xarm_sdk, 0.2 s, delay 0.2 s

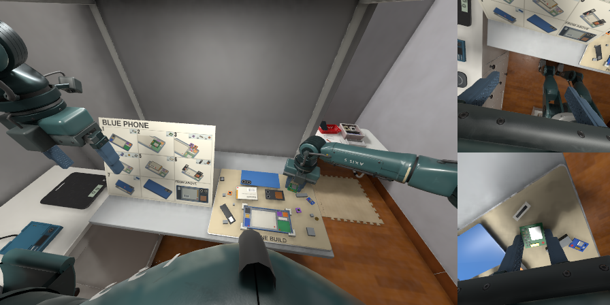R 497 -203 22, 0 0 -100, -30 -96 0, 36. L 290 324 306, 1 -1 -100, 0 -100 1, 110. Base. Camera 111 11 541, 73 9 -68, 13 -99 0
right.set_servo_cartesian([497.3, -202.5, 22.0, -180.0, 0.0, -17.2])
right.set_gripper_position(275)
left.set_servo_cartesian([289.7, 324.1, 305.6, 179.7, -0.3, 0.1])
left.set_gripper_position(850)
base.move(0.0, 0.0, 0.0)

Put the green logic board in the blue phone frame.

right.set_servo_cartesian([496.9, -204.0, 29.0, -180.0, 0.0, -17.2])
right.set_gripper_position(259)
left.set_servo_cartesian([289.8, 323.9, 305.9, 179.7, -0.3, 0.1])
base.move(-0.1, -0.1, 0.0)
